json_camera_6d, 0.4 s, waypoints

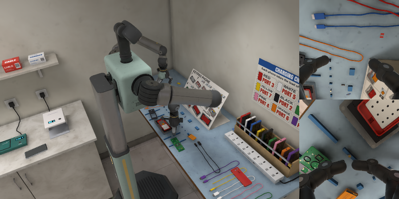R 178 230 1673, 10 80 59, 21 -59 78, 7, tips 0 -13 129, 23 101 131, 0 12 131, -23 103 129. L 123 -111 1959, 10 80 59, 90 -33 29, 64, tips 0 41 140, 23 -101 130, 0 -40 141, -23 -103 129. Base. Camera 2066, -10 -80 -59
{"right": {"position": [0.178, 0.230, 1.673], "rotation": [-0.974, -0.045, 0.224, 0.207, -0.593, 0.778], "gripper": 0.007, "thumb": [0.000, -0.013, 0.129], "index": [0.023, 0.101, 0.131], "middle": [0.000, 0.012, 0.131], "ring": [-0.023, 0.103, 0.129]}, "left": {"position": [0.123, -0.111, 1.959], "rotation": [-0.425, -0.503, 0.752, 0.899, -0.329, 0.288], "gripper": 0.064, "thumb": [0.000, 0.041, 0.140], "index": [0.023, -0.101, 0.130], "middle": [0.000, -0.040, 0.141], "ring": [-0.023, -0.103, 0.129]}, "base": [0.000, 0.000, 0.000]}

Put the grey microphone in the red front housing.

{"right": {"position": [0.180, 0.245, 1.687], "rotation": [-0.985, -0.007, 0.175, 0.145, -0.593, 0.792], "gripper": 0.007, "thumb": [0.000, -0.013, 0.129], "index": [0.023, 0.103, 0.128], "middle": [0.000, 0.012, 0.131], "ring": [-0.023, 0.103, 0.130]}, "left": {"position": [0.123, -0.111, 1.959], "rotation": [-0.425, -0.504, 0.752, 0.899, -0.329, 0.288], "gripper": 0.063, "thumb": [0.000, 0.041, 0.140], "index": [0.023, -0.102, 0.130], "middle": [0.000, -0.041, 0.141], "ring": [-0.023, -0.103, 0.129]}, "base": [0.000, 0.000, 0.000]}
